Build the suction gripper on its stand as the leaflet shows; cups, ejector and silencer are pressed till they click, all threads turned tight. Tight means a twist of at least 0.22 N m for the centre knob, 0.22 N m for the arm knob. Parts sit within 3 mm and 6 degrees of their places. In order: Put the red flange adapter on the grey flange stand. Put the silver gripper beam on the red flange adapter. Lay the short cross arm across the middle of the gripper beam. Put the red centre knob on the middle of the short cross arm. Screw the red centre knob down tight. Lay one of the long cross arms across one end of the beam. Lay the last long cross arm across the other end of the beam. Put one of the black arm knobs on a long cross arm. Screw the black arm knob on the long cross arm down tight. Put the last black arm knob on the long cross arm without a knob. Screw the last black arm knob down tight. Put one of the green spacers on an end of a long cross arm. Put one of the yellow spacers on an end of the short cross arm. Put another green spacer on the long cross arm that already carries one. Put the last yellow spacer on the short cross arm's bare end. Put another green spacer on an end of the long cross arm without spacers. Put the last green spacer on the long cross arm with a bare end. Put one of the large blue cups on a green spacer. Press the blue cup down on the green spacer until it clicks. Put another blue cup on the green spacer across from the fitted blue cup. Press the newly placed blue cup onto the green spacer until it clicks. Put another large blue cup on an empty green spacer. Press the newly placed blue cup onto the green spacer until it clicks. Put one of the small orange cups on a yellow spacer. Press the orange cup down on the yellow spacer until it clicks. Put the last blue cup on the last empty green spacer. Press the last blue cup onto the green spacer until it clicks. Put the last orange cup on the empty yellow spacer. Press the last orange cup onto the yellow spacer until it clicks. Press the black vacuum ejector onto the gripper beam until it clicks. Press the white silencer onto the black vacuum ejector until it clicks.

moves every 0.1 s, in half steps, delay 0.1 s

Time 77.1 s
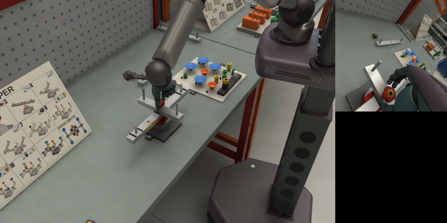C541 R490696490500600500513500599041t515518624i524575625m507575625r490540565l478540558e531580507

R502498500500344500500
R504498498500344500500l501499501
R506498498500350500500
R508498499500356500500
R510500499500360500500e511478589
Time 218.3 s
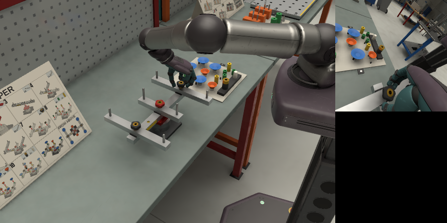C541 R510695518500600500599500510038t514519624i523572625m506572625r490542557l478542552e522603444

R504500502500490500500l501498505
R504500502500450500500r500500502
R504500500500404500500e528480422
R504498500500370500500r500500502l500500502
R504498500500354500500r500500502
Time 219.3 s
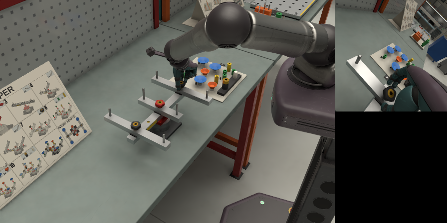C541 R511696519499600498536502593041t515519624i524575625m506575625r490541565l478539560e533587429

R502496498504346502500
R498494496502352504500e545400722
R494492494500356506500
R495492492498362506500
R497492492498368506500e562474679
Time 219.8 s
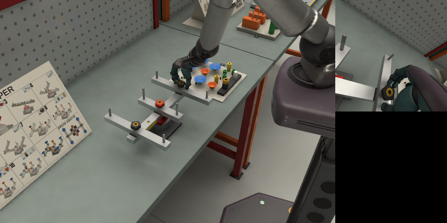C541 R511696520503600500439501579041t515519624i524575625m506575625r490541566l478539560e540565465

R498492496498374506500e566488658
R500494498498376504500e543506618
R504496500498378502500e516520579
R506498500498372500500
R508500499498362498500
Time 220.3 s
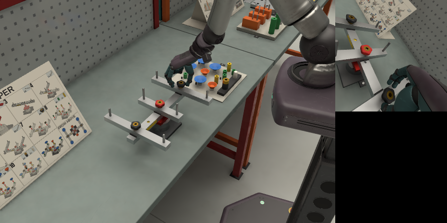C541 R509695518499600501400499495041t515518624i524575625m506575625r490541566l478539560e549562492

R510502499498354498500
R512502501498348498500t499502500e451566512
R512500503500346498500
R510500501500346496500
R508500503500346496500
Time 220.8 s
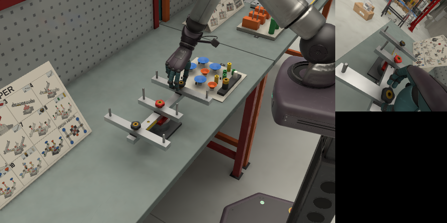C541 R510695518498600500448499414041t515519624i524575625m506575625r490541566l478539560e543572497

R506500502500346496500
R504500504500378498500t500499500
R504498502500424498500
hold
hold
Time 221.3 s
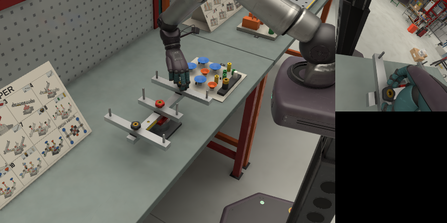C541 R510695518499600500535500406041t515519624i524575625m506575625r490541566l478539560e534582493

hold
hold
R500500500500488500500
R500498500500478500500t500505500i500495500m500495500
R500498500500478500500
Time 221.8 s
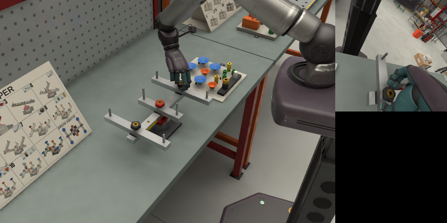C541 R511695518500600500540500408041t515519624i524575625m506575625r490541566l478539560e534582492

Rm500495500
Rt500504500i500495500m500495500
Rt500499500m500495500
R502500500i500495500m500495500
Rt500504499i499499499m500499499
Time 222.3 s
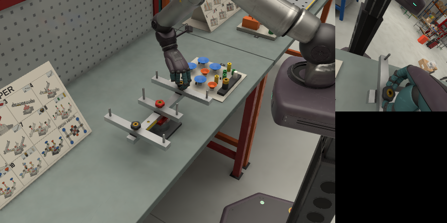C541 R510695518500600500550500413030t515522624i524568625m506567626r490541566l478539560e533583491

Rt501513498i499495499m500495498r500500498l501500498
Rt502521495i499492497m500492496r500500497
Rt502521494i499489497m500490496l501500497
R502498500500508500500t502520494i498488497m499489496r500500497
R504498500500546500500r500500497l501500498
R502498500500592500500l501500498e528476532
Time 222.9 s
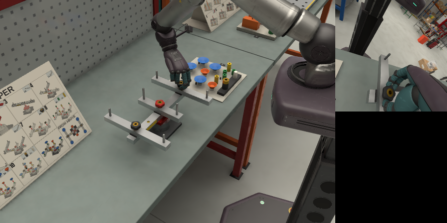C541 R510695518500600500550500413026t515525624i524567625m506566625r490540563l479539557e533583491

R502500500500630500500r500500497l500500498
R502498500500648502500
R502498500500654502500t502521494m500491497r500501497l500500498
R502498502498656502500
R502498502498658500500i499490497r500501498l500501498
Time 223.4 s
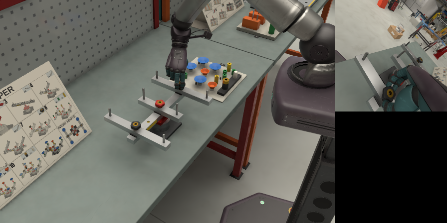C541 R510695518500600500473500404026t515524624i523566625m505565625r490540559l479539554e539576496

R502498502498656500500
R502498500500650500500
R502498500500642500500t502522494m500493497r500501499l500501499e536450475
R504500498500634500500e514462453
R504500498500630500500e490476423
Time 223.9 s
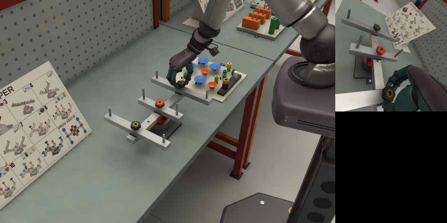C541 R510695519499600500403499475026t514523624i524565625m505564624r490542557l478541552e547565494

R504500498500626498500
R504500498500628498500e453504356
R504500498502628498500
R504500500502636498500
R504500500504644498500
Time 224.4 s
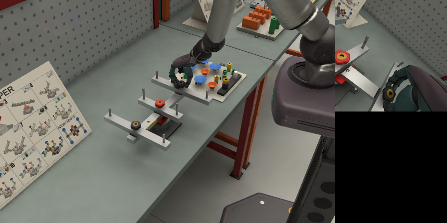C541 R510696519500600499419501559026t513524624i524566625m505565624r490542556l478541551e543563474

R502500498502650500500
R500498496502654502500e466652271
R496498496502654502500
R496498496504656500500m500495499r500501500l500501500e466656397
R496498496504656498500
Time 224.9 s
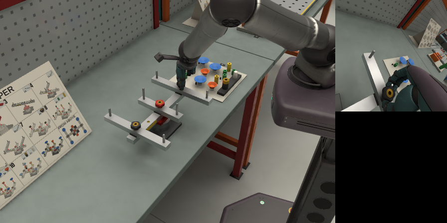C541 R511696519500600498497502600026t515524624i525566625m506563624r490542556l478541551e534583432

R496498498502656498500
R498498498502656496500
R498500498500654496500t505520495i498491498
R500498500500622496500t502509498i499496499m500497499
R500498500498576498500t500499500i500500499m500499500
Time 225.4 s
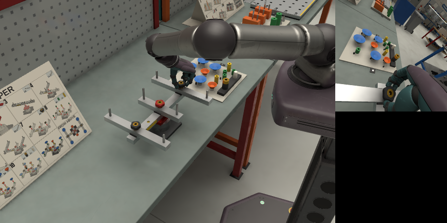C541 R511696518499600500591501542026t513525624i524566625m505565625r490543556l478542551e525602435

Rt500497500i500502500m500502500
Rt500495500i500504500m500504500
Rt501493500i499507500m500509499r500499502l500499501
Rt502496500i499507500m501508500r500500504l501497503
Rt502499500i499504500m501505500r500499504l500499503
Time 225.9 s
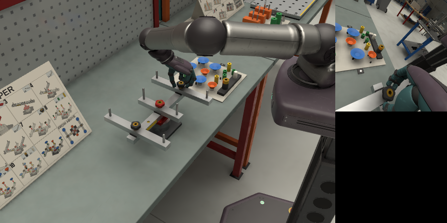C541 R511696518500600500600500510036t513520624i524571625m505570625r490543556l478542551e522605444

R502500502500498500500r500498507l501499505
R502500502500466500500l501499504e506504470
R502500502500420500500r500499504l500500503
R504498502500380500500r500500502l500500502
R504496500502358500500l500500502
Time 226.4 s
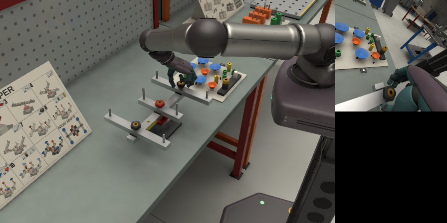C541 R510696518500600499597501524041t514519624i523575625m506575625r490540565l479539558e523605440

R504496500502350500500
R502498502502346500500
R504498502502346500500
R504498502502344500500
R504498500504348500500
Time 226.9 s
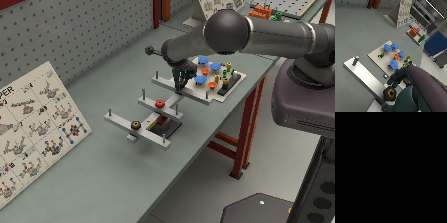C541 R510696519500600498533502594041t514519624i523575625m506575625r490540566l478539559e532591428

R502496500504352502500
R500494496502356504500e545382722
R496492494502360506500
R493490491500362506500
R495492492498368506500
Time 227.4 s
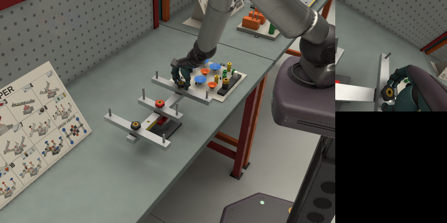C541 R511697520503600500440501580041t514519624i523575625m506575625r490540566l478539559e539566461

R496492494498374506500
R500494498498380504500
R502494500498384504500e547508612
R502496502498386502500e513522565
R504498500498376500500
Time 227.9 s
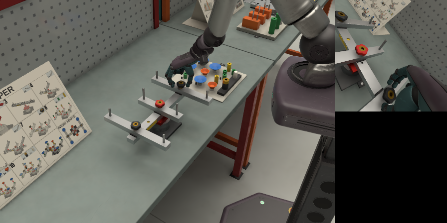C541 R510696518500600501400500507041t514519624i523575625m506575625r490540566l478539559e550561493

R508500501498364498500
R510500501498354498500t500501500
R512500503498348498500t500502500
R512500501500346498500t500502500
R510500501500346496500
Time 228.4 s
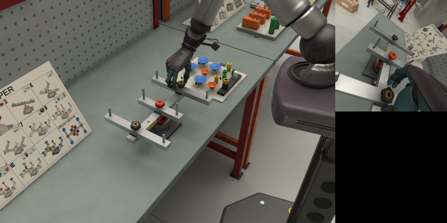C541 R509696518498600500433499426042t515518624i523575625m506575625r490540566l478539559e546570499

R508500503500346496500
R506500502500348496500
R504498504500384498500
R502498502500428498500
hold
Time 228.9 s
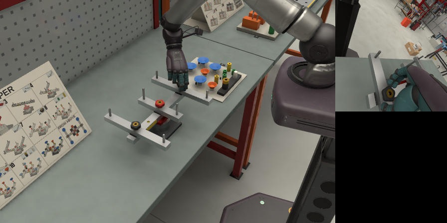C541 R510696518499600500527500404041t515519624i523575625m506575625r490540566l478539559e537580496

R504498502
hold
hold
R502500500500490500500e491508489
R502500500500482500500e484512477
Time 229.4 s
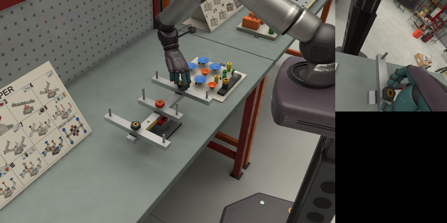C541 R510696518500600500540500408041t515519624i523575625m506575625r490540566l478539559e535582495

R502498498500474500500e477516464
R504498498500472500500t500504500i500496500m500495500e475518460
R504498498500478500500
Rt500504500i500496500
Rt500504500i500496500m500495500
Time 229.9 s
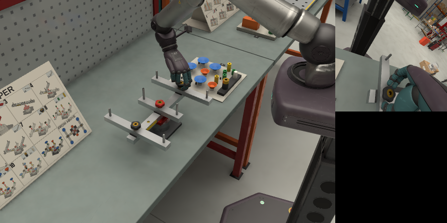C541 R510696518500600500553500415035t515522624i523572625m506571625r490540566l478539559e532584489

Rt500504500i500496500
Rt500499500i500496500m500495500
Ri500496500m500500501
Rt500506499i500499500m500498499
Rt501516497i499497499m500495498r500500498l501500498
Rt501520495i499493498m500492497r500500497
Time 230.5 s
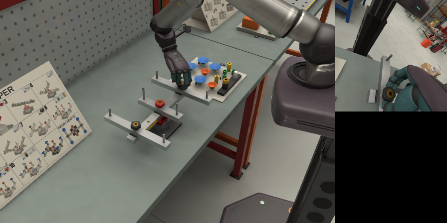C541 R511696518500600500555500417029t515523624i524568625m506567625r490540566l478539559e531584488

R502498500500508500500i499492498l501500497
R502498498500548500500t501518495i499490497m499491496r500500497
R502498498500594500500t502518495m499490496r500500497l500500498
R502498500500632502500t502519495l500500498
R502498500500650502500t502521494m500491497r500500497l500500498
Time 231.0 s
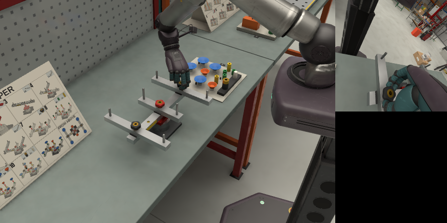C541 R510696518500600500529500404026t515525624i524567625m506566625r491540561l479539556e532583490

R500498500498656502500t502522494i499491498l500501498
R500498500498660500500r499500497l500501498
R500498502498660500500r499501498l500501498
R502498500498660500500
R502498500500658500500
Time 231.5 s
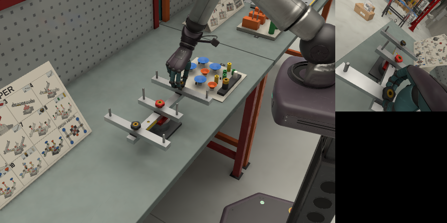C541 R510696518500600500440500420026t515525624i524566625m506565625r490540558l478541553e540573493

R502498500500656500500r500501499l500501499
R504498500500650500500
R506498500500642500500e496472417
R506500498500638498500t503524493r500501499
R506500498500638498500
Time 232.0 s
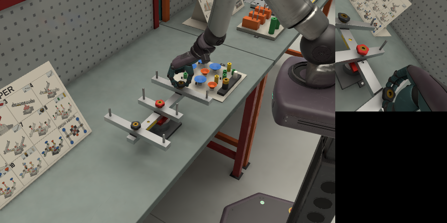C541 R510696519499600500402500520026t514524625i524566625m506564625r490542557l478542551e545564485

R506500498500640498500
R506500498502646500500
R506500498502652500500
R504498496502656500500e464624266
R500498496502658502500
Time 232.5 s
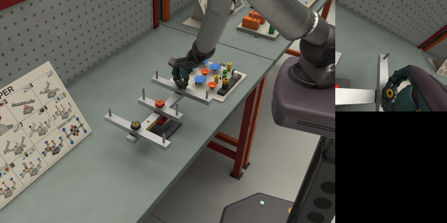C541 R511696519501600499453501588026t517524624i524566625m506564624r490542556l478542551e537569453

R498498496502660502500e468648365
R498498496502660500500t500523493i498491497m500494498r500501500
R498498496502660498500
R500498496502660498500
R500498498500658498500
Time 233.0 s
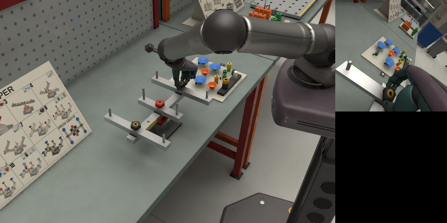C541 R511696519499600499564501577026t513525624i524566625m506566625r490543556l478542551e530594429

R502498498498644498500t503514496i499494498m500494498
R502498498498602496500t501503500i500498500m500498500
Rt500498500i500501500m500501500
Rt500496500i500503500m500503500
Rt500494500i500506500m500507500r500499501l500500501
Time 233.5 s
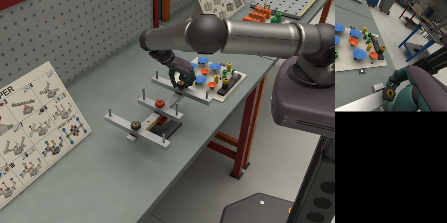C541 R511696518500600500599500512029t513523624i524568625m506568625r490543556l478542551e523603443

Rt501494500i499507500m500507500r500498503l501498503
Rt502497500i499504500r500499503l500499503
Rr500499506l501498505
R502500502500486502500t501501500r500499505
R502500502500444502500r500500504l500500503
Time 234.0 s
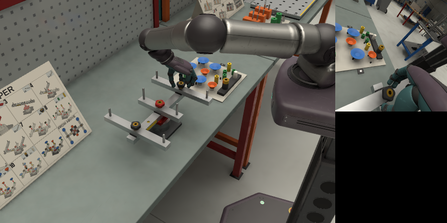C541 R511696518500600500599500510042t515518624i523575625m506575625r490541560l478540555e522603444

R502500502500400502500r500500502l500500502e528478420
R504498500500368500500r500500502l500500502
R504496500502354500500
R504496500502348498500
R504496502502346498500r500500501
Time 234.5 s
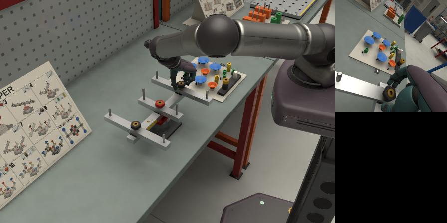C541 R511696518499600499569502573041t515519624i523575625m506575625r490541565l478539559e527598432

R504498502502344498500
R504498500502344500500
R504498500502344502500
R500496498502346502500e538376708
R496494496502350504500
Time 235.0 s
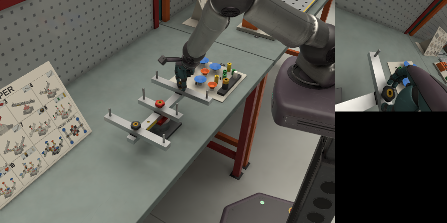C541 R512697519502600499472502596041t515519624i523575625m506575625r490541566l478539559e535576441

R495492492500354506500e555432715
R495492492497360508500e561456699
R499492492498366506500e562476675
R500494496498370506500e555494647
R502496498498372504500e526514600
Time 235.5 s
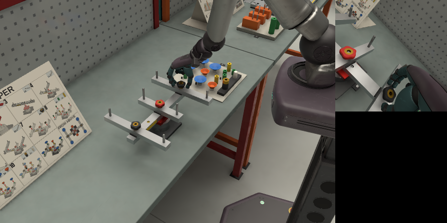C541 R510696519501600501405501532041t515519624i523575625m506575625r490541566l478539559e544563479

R504496500498370502500e501530566
R508498499498362500500
R510500499498356498500
R512502501498350496500
R510502503500346496500
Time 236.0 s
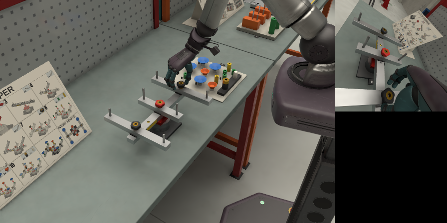C541 R509696518498600501417499444042t515517624i523575625m506575625r490541566l478539559e545567494

R510500503500346496500t500502500
R510500503500346498500t500501500
R508500503500346498500
R506500502500356498500
R504498502500396498500
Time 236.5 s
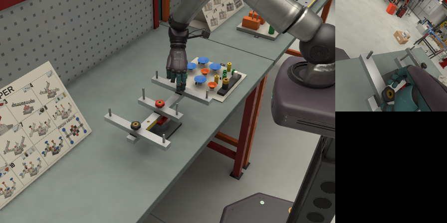C541 R510696518498600500506500400041t515519624i523575625m506575625r490541566l478539559e537579495

R502498502500440498500
hold
hold
hold
hold
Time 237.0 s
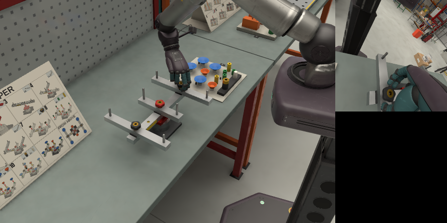C541 R510696518499600500540500408041t515519624i523575625m506575625r490541566l478539559e533583492

R502498500500492500500
R502498500500484500500
R502498500500476500500
R502498500500474500500t500505500i500496501m500495500
hold
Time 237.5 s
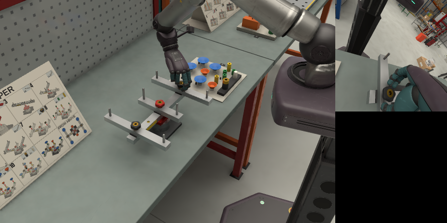C541 R510696518499600500548500412040t515519624i523574625m506575625r490541566l478539559e533583491

Ri500496500m500495500e491508489
R502500500500496500500t500501500i500494500m500495500
Rt500499500i500494500m500495500
Ri500495500m500495500
Rt500505499i500498499m500498499
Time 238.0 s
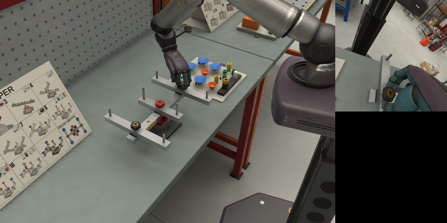C541 R510696518500600500554500416030t515522624i524568626m506567626r490541566l478539559e531584489

Rt501514497i499495498m500496498r500500498l501500498
Rt502522494i499491497m500493496r500500497
R502498500t502522494i499490497m500491496l501500497
R502498500500508500500i499489497m499490496r500500497
R504498500500548500500r500500497l501500498
R504498500500594500500t502514497i499492498m499493498l500500498
